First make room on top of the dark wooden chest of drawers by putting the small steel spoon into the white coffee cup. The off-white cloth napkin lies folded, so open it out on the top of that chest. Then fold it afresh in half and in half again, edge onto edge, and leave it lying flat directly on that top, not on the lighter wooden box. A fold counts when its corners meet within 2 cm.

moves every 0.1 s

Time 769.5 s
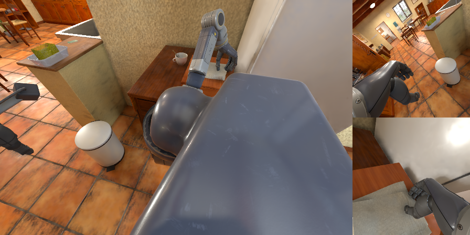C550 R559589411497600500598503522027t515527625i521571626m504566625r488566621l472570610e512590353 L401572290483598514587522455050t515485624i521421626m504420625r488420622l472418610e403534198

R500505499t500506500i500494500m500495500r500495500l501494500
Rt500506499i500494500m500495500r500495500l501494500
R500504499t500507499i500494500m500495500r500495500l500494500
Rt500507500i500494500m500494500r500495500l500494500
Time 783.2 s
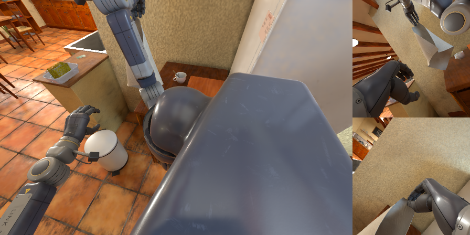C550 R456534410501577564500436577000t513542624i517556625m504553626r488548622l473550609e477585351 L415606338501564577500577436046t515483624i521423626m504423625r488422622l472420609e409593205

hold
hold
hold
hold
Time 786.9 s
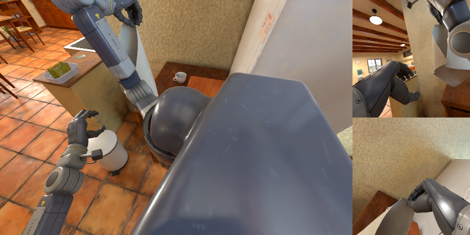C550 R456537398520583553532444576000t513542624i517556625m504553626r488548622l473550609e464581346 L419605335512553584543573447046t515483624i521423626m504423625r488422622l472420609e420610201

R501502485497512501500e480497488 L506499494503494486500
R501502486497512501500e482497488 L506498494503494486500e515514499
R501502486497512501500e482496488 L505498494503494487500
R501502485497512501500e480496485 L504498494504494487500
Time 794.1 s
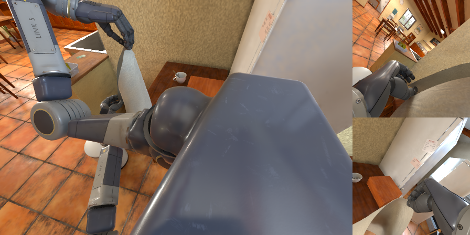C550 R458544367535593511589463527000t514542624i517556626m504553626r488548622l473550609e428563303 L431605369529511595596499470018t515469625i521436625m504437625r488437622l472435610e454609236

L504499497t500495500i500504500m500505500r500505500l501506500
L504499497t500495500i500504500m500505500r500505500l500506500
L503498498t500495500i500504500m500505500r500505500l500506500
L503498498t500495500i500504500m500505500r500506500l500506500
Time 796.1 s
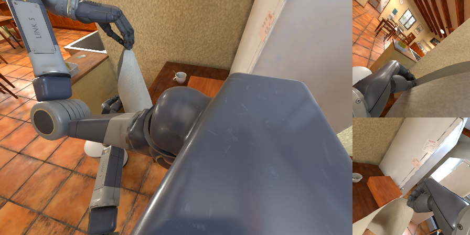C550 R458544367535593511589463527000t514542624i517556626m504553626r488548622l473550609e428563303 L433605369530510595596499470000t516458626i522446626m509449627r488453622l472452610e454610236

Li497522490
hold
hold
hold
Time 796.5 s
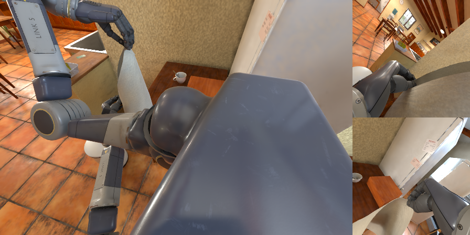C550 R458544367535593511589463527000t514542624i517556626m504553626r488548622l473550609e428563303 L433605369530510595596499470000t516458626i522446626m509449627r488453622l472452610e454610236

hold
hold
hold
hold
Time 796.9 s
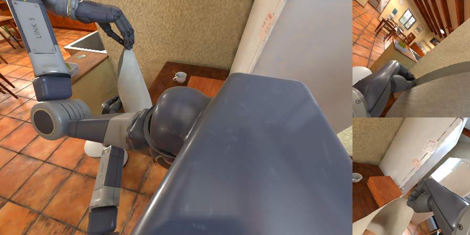C550 R458544367535593511589463527000t514542624i517556626m504553626r488548622l473550609e428563303 L433605369530511595596499470000t516458626i522446626m509449627r488453622l472452610e454610236

hold
hold
hold
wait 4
R500499501500499500500
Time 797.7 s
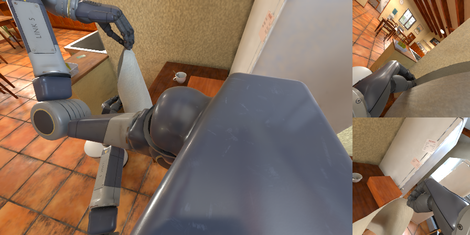C550 R458544368535593511589463527000t514542624i517556626m504553626r488548622l473550609e428563303 L433605369530510595596499470000t516458626i522446626m509449627r488453622l472452610e454610236

R498500504500496500500e498495495 L501498498499501500500
R495501508500492500500e497493490 L500498499498501500500
R492501512500489500500e498495491 L499498499497500500500e496495502
R491501517501487500500e499498496 L499498499496500500500e489493501
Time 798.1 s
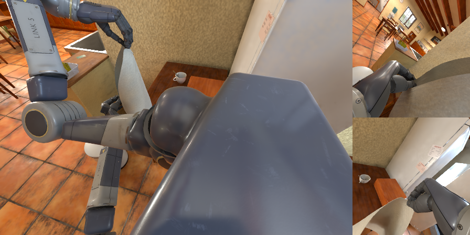C550 R455545373534593515585463538000t514542624i517556626m504553626r488548622l473550609e428561300 L432605369530514594595498470000t516458626i522446626m509449627r488453622l472452610e452609236

R490502520501485500500e499500498 L499498499495501500500e484492501
R490503521500484500500e499499498 L498498499494501500500
R490503521500484500500 L498498500495501500500
R490503521500484500500 L498497500495501500500
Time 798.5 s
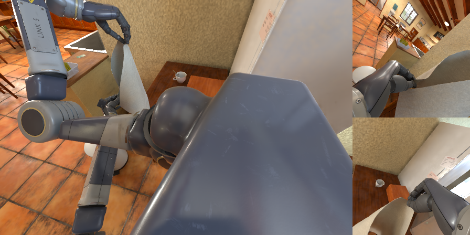C550 R450545383529593523573463557000t514542624i517556626m504553626r488548622l473550609e427560299 L431604369532521593595496469000t516457626i522446626m509449627r488453622l472452610e447605236

R490502522501484500500 L498497500495501500500
R491503522501484500500 L498497500495501500500
R491503523500484500500 L496497500495501501500
R491503524499484500500 L496496501496501506500
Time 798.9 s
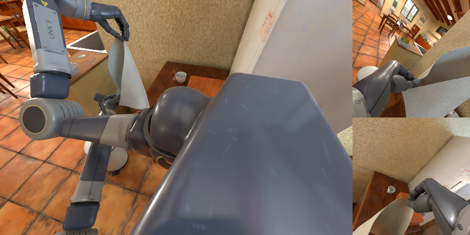C550 R445547394523593529557463573000t513542624i517556626m504553626r488548622l473550609e428560300 L429603370532529590594495468000t517457626i522446626m509449627r488453622l472452610e443601238

R492504524499484501500 L496496502497501511500
R493505524498484502500 L495496502498502513500
R493505525498484501500 L495494502498503514500
R493505525498484501500 L494494502498502515500
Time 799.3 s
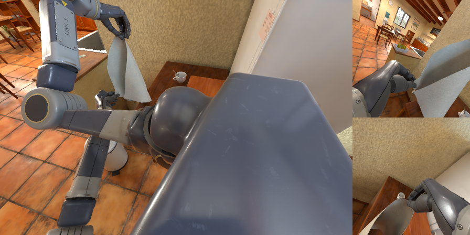C550 R440550406515594530538466586000t513542624i517556625m504553626r488548622l473550609e429557304 L427602371529538588593512464000t516458626i522446626m509449627r488453622l472452610e441598239

R493506525498484502500 L494493502499502515500
R495508525498484501500 L495493502499502515500
R495510524498484501500 L494492502498502515500
R496511523498485502500 L494490503498502514500e496484505
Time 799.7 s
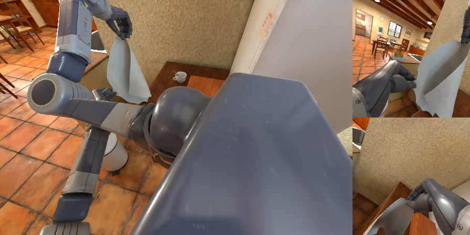C550 R437554418506596529517471594000t513542624i517556625m504553626r488548622l473550609e431553310 L423599373522546586586532461000t515458626i522446626m509449627r488453622l472452610e440595241

R496512522498485501500 L494488503499502515500
R496515521498487501500m500491495 L495487502499502515500
R497517521497489500500 L496487502499502515500
R497518520497490500500 L495485503499501516500
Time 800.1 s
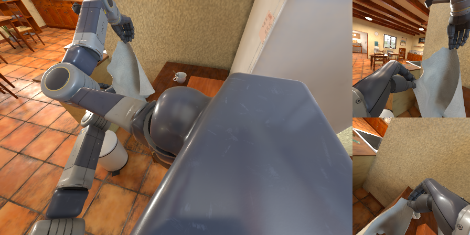C550 R435562428501597525498475597000t513542624i517556625m503553625r488548622l473550609e434551318 L420595375513552584576550458000t514458626i522447626m509448627r488453622l472452610e438590242

R498519519498490500500 L496484503499501516500
R498521518498490500500 L496482502499502516500
R499522517497491500500 L496482501499502516500
R499522516497491500500 L496482501500502516500m496515492
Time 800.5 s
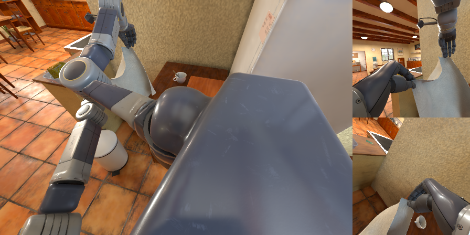C550 R433572436498598520484480597000t513543624i517556625m503553625r488548622l473550609e439552326 L418588377502556583560566455000t513458626i522448626m509447628r488453622l472452610e438585244

R499522514498491500500 L497483501500501515500
R499519512498492500500e513502516 L498483501500501512500
R500515509499494501500e511501515 L499486500499501510500
R500509505499496501500e509502511 L499490498500501507500
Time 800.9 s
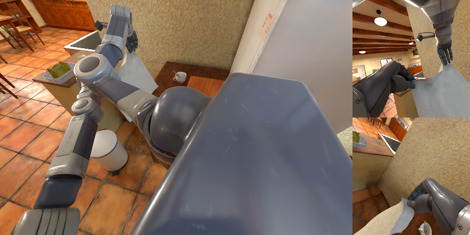C550 R433581442495598517474483595000t513543624i517556625m503553625r488548622l473550609e444553333 L416583379494556583547575453000t511458625i522448626m504447628r488453622l472452610e439581246

R500505502500498500500e506502508 L500493497500501504500
R500501500500499500500e504500504 L500496496500500502500
hold
hold
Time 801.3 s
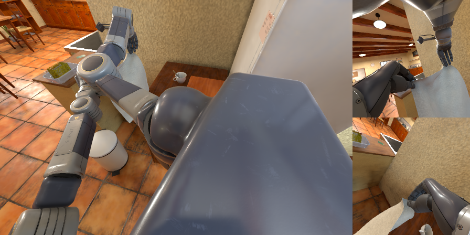C550 R432582443495599516472483595000t513543624i517556625m503553625r488548622l473550609e446553334 L415582379492556583545576453000t511458625i522448626m504447628r488453622l472452610e439580246

hold
hold
hold
hold
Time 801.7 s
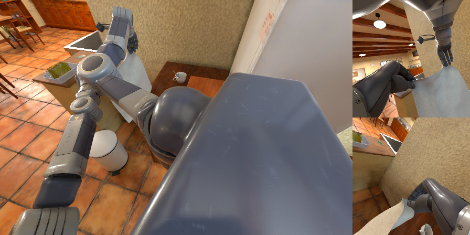C550 R432582443495599516472483595000t513543624i517556625m503553625r488548622l473550609e446553334 L415582379492556583545576453000t511458625i522448626m504447628r488453622l472452610e439581246

hold
hold
hold
hold
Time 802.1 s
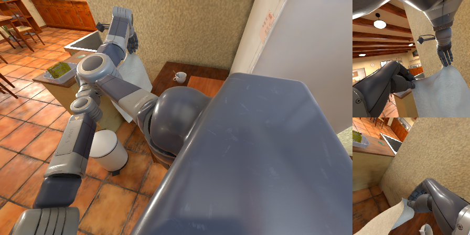C550 R432582443495599516472483595000t513543624i517556625m503553625r488548622l473550609e445553334 L415582379492556583545576453000t511458625i522448626m504447628r488453622l472452610e439581246

hold
hold
hold
hold
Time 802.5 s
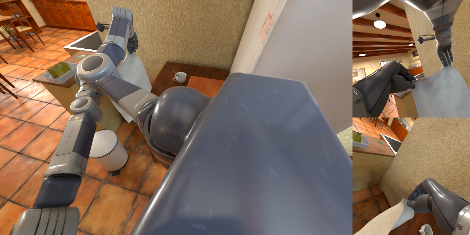C550 R432582443495599516472483595000t513543624i517556625m503553625r488548622l473550609e446553334 L415582379492556583545576453000t511458625i522448626m504447628r488453622l472452610e439581246

hold
hold
hold
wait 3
R499497498 L500497496
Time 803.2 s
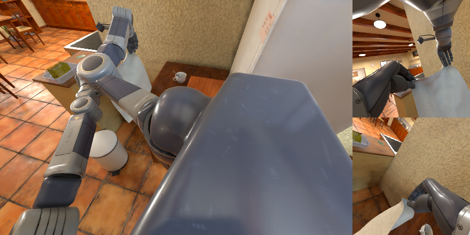C550 R432582443495599516472483595000t513543624i517556625m503553625r488548622l473550609e445553334 L415582379492556583545576453000t511458625i522448626m504447628r488453622l472452610e439581246

R497496497 L497495496
R493494496 L492493495
R489492496 L489491494
R488492496 L489491494
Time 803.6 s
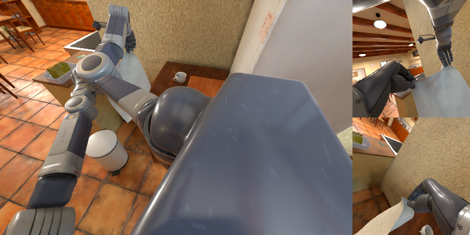C550 R429580442495599516472483595000t513543624i517556625m503553625r488548622l473550609e445552334 L412580378492556583545576453000t511458625i522448626m504447628r488453622l472452610e437579246

R491493496 L491492495
R494494497 L495494495
R497496498 L498495495
R500498498 L500496496
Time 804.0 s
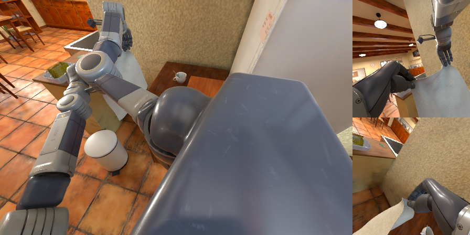C550 R426578442495599516472483595000t513543624i517556625m503553625r488548622l473550609e446551334 L409578378492556583545576453000t511458625i522448626m504447628r488453622l472452610e436577245

L501497497
hold
hold
hold
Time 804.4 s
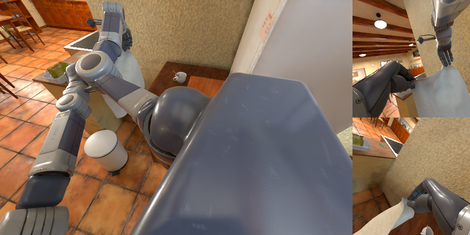C550 R425578441495599516472483595000t513543624i517556625m503553625r488548622l473550609e446551334 L408578378492556583545576453000t511458625i522448626m504447628r488453622l472452610e436576246

hold
hold
hold
hold
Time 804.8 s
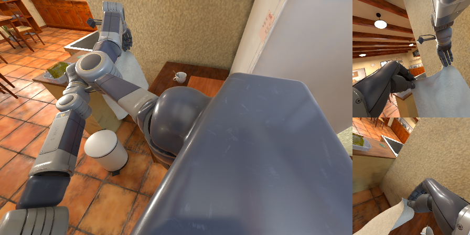C550 R425578441495599516472483595000t513543624i517556625m503553625r488548622l473550609e446551334 L408578378492556583545576453000t511458625i522448626m504447628r488453622l472452610e436576246

hold
hold
hold
hold
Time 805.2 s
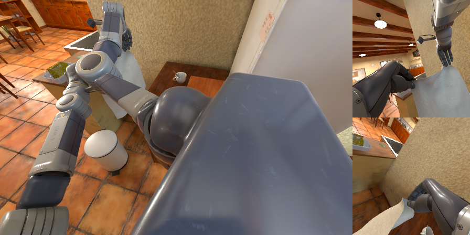C550 R425578442495599516472483595000t513543624i517556625m503553625r488548622l473550609e446551334 L408578378492556583545576453000t511458625i522448626m504447628r488453622l472452610e436576246

hold
hold
hold
hold
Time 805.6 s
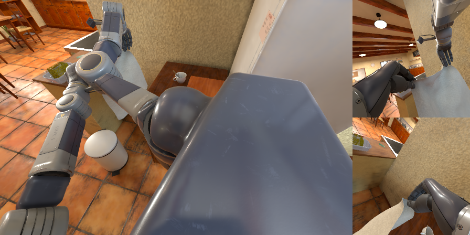C550 R425578442495599516472483595000t513543624i517556625m503553625r488548622l473550609e446551334 L408578378492556583545576453000t511458625i522448626m504447628r488453622l472452610e436576246

hold
hold
hold
hold
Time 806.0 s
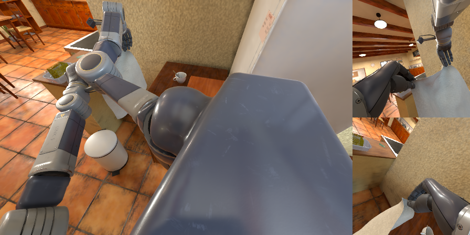C550 R425578442495599516472483595000t513543624i517556625m503553625r488548622l473550609e446551334 L408578378492556583545576453000t511458625i522448626m504447628r488453622l472452610e436576246

hold
hold
hold
hold
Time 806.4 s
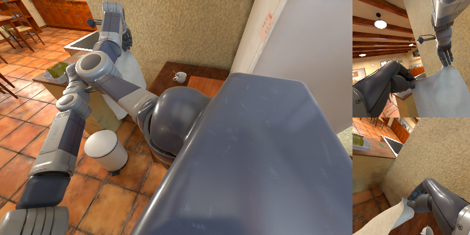C550 R425578442495599516472483595000t513543624i517556625m503553625r488548622l473550609e446551334 L408578378492556583545576453000t511458625i522448626m504447628r488453622l472452610e436576246

hold
hold
hold
hold
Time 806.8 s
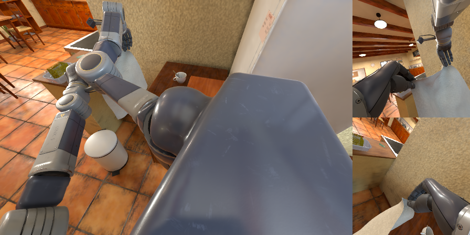C550 R425578442495599516472483595000t513543624i517556625m503553625r488548622l473550609e446551334 L408578378492556583545576453000t511458625i522448626m504447628r488453622l472452610e436576246

R501499498501499500500
R500499498501497500500
R498499498501495501500
R496498499502493501500
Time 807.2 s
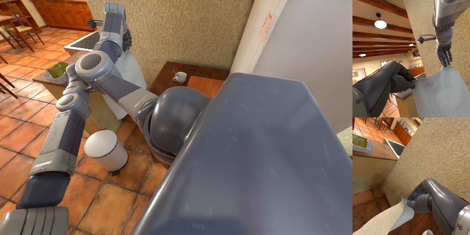C550 R424578442494598517467482593000t513543624i517556625m503553625r488548622l473550609e446551334 L408578378492556583545576453000t511458625i522448626m504447628r488453622l472452610e436576246

R496498499502491501500
R495498499502490501500
R495499499503490501500
R494499498503490502500
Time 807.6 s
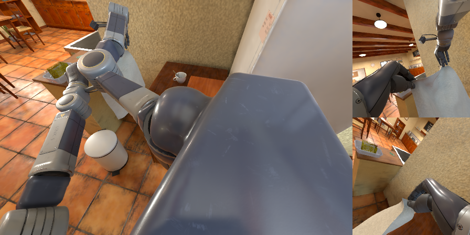C550 R421578442490597520454478586000t513543624i517556625m503554625r488548622l473550609e447550335 L408578378492556583545576453000t511458625i522448626m504447628r488453622l472452610e436577246

R495499498502491502500
R496498499502491501500
R497498499502493501500
R498499498501494501500
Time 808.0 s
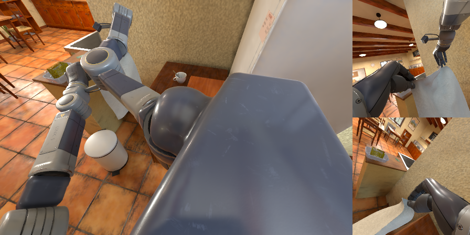C550 R419578442486597521445475579000t512542624i517556625m503554625r488548622l473550609e448550336 L408578378492556583545576453000t511458625i522448626m504447628r488453622l472452610e436577246

R499499498501496500500
R500498498501498500500
hold
R501499498
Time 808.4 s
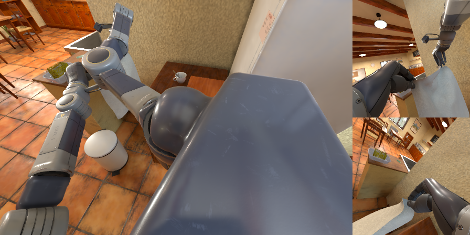C550 R419578442485597521442474577000t512542624i517556625m503554625r488548622l473550609e449549337 L408578378492556583545576453000t511458625i522448626m504447628r488453622l472452610e436577246

hold
hold
hold
hold
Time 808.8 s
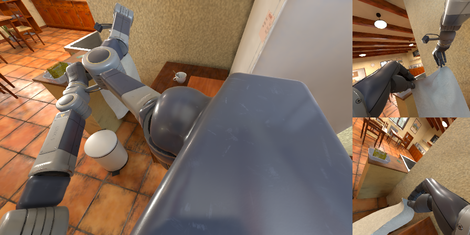C550 R419578443485597521442474577000t512542624i517556625m503554625r488548622l473550609e449550337 L408578378492556583545576453000t511458625i522448626m504447628r488453622l472452610e436577246

hold
hold
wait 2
R501499498 L502499496
R501504498e503503502 L502503496e499503500
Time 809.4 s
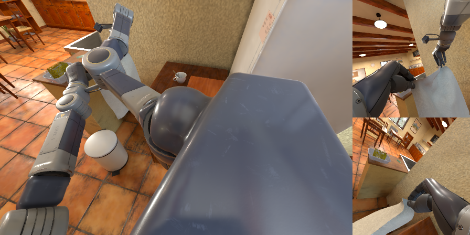C550 R419578443485597521442474577000t512542624i517556625m503554625r488548622l473550609e449550337 L408578378492556583545576453000t511458625i522448626m504447628r488453622l472452610e436577246

R501511498e503511502 L501511496e499510500
R501518498e502520502 L500518496e501519501
R501524498e501524502 L501523497e505525502
R501525498e501525502 L502524497e505526502
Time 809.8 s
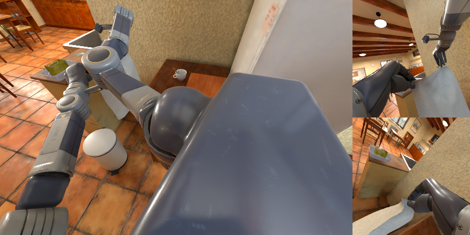C550 R419579443485597521442474578000t512542624i517556625m503554625r488548622l473550609e449549337 L408579378492556583545576453000t511458625i522448626m504447628r488453622l472452610e436577246

R501522498e502524502 L502522497e503524501
R502520498e502523502 L502519496e501522501
R501519497e502522502 L502518496e500521500
R501516498e503521503 L502515496e498517500
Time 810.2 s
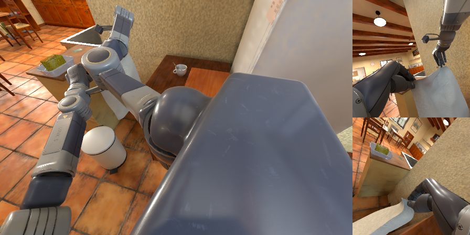C550 R419579443485597521442474577000t512542624i517556625m503554625r488548622l473550609e449549337 L408579378492556583545576453000t511458625i522448626m504447628r488453622l472452610e436578246

R501509498e504515503 L501508496e496510500
Le498503500
hold
hold
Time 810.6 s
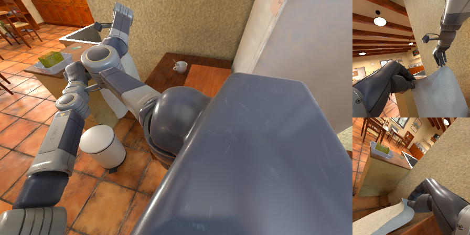C550 R419577443485597521442474577000t512542624i517556625m503554625r488548622l473550609e449548337 L408577378492556583545576453000t511458625i522448626m504447628r488453622l472452610e435576246

hold
hold
hold
hold
